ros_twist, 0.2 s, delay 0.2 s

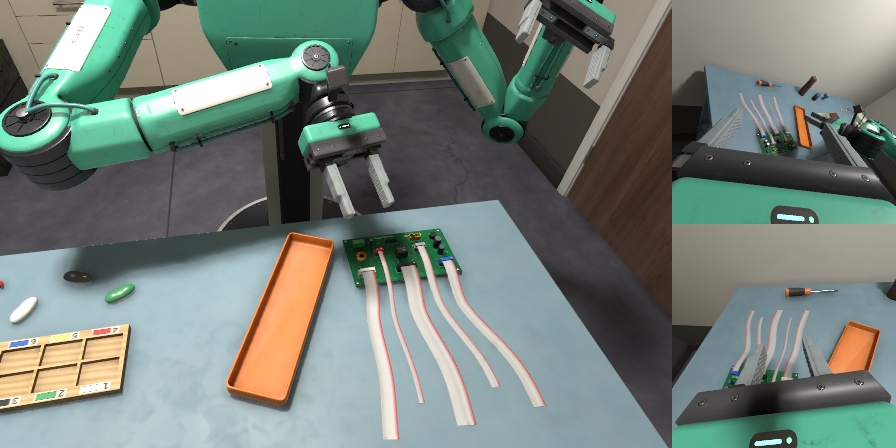R 532 98 161, 82 30 -48, 36 -93 2, 50. L 382 385 300, 82 -50 -29, -38 -84 39, 110. Camera 966 1 561, -70 9 -71, 9 100 4

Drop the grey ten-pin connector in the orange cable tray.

right_twist: {linear: {x: -0.066, y: 0.161, z: -0.130}, angular: {x: -0.01, y: 0.12, z: -0.34}}
right_gripper: {position: 0.035}
left_twist: {linear: {x: 0.000, y: 0.000, z: 0.000}, angular: {x: 0.00, y: 0.00, z: 0.00}}
left_gripper: {position: 0.110}
